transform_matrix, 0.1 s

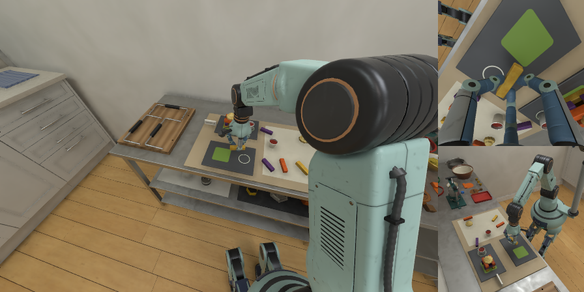R 491 50 79, -1 -1 -100, 99 -13 -1, 22, tips 0 -21 147, 15 9 146, -15 9 146. Base. Camera 60 199 581, 66 -9 -75, -14 -99 0
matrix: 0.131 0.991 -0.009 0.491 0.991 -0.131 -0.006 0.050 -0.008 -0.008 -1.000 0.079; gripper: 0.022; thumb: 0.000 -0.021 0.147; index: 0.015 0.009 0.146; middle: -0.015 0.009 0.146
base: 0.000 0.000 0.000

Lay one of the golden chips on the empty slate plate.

matrix: 0.296 0.955 -0.004 0.510 0.955 -0.296 -0.001 0.095 -0.002 -0.003 -1.000 0.077; gripper: 0.006; thumb: 0.000 -0.016 0.145; index: 0.014 0.006 0.145; middle: -0.014 0.006 0.145
